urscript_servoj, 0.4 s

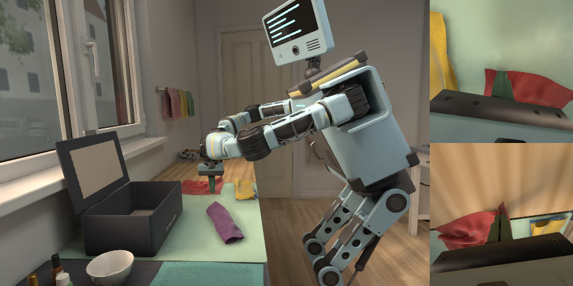R joints 110 35 -103 87 91 -67 -43, 544 -171 42, -1 13 -99, -100 -9 0, 2. L joints 94 10 -82 68 68 -86 -35, 559 35 20, 0 0 -100, 100 -5 0, 0. Torso joints 409. Base. Camera 396 1146 389, 12 -98 -14, -99 -12 -5
servoj([1.9135, 0.6061, -1.7968, 1.5215, 1.5831, -1.1760, -0.7530]) # right
rq_move(251) # right
servoj([1.6469, 0.1692, -1.4259, 1.1934, 1.1936, -1.5032, -0.6089]) # left
rq_move(255) # left
set_torso([0.409])
set_base([0.000, 0.000, 0.0000])

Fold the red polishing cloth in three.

servoj([1.9130, 0.6059, -1.7971, 1.5211, 1.5831, -1.1759, -0.7544]) # right
rq_move(255) # right
servoj([1.6610, 0.1775, -1.4149, 1.2152, 1.2030, -1.5259, -0.6000]) # left
